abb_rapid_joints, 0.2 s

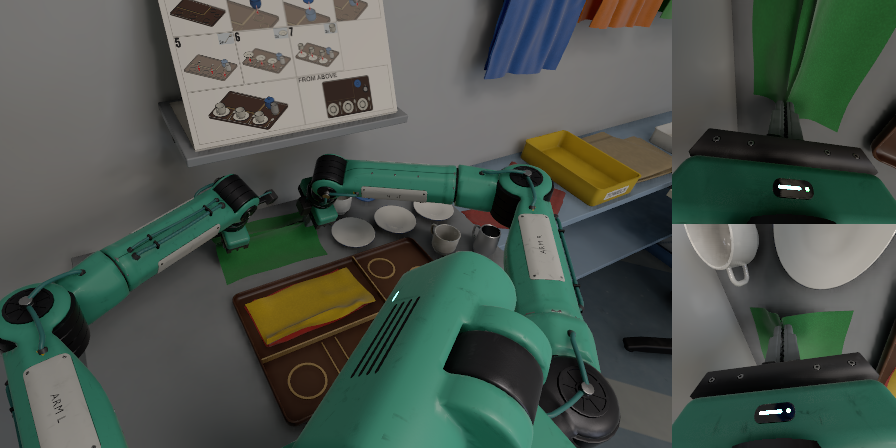R joints 99 39 -103 91 -104 68 -34, 729 -215 50, 42 0 -91, -91 0 -42, 2. L joints 91 12 -91 77 67 -80 -23, 735 -11 51, 43 1 -90, -90 -1 -43, 2. Torso joints 477. Base. Camera -21 170 774, 64 -40 -65, -47 -88 8
T_ROB_R: MoveAbsJ [99.2,39.1,-102.7,91.2,-103.8,67.7,-34.0], vmax, fine, tool0;
T_ROB_R: g_MoveTo 2.4;
T_ROB_L: MoveAbsJ [90.9,12.1,-90.6,76.9,67.3,-79.6,-22.5], vmax, fine, tool0;
T_ROB_L: g_MoveTo 2.4;
Set_torso [477.0];
Set_base [0.0,0.0,0.0];

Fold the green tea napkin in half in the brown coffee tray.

T_ROB_R: MoveAbsJ [101.0,42.1,-102.9,98.0,-110.1,66.6,-28.2], vmax, fine, tool0;
T_ROB_R: g_MoveTo 0.0;
T_ROB_L: MoveAbsJ [93.2,14.2,-92.3,84.4,63.1,-79.2,-16.2], vmax, fine, tool0;
T_ROB_L: g_MoveTo 0.0;
Set_base [-0.1,0.1,0.0];
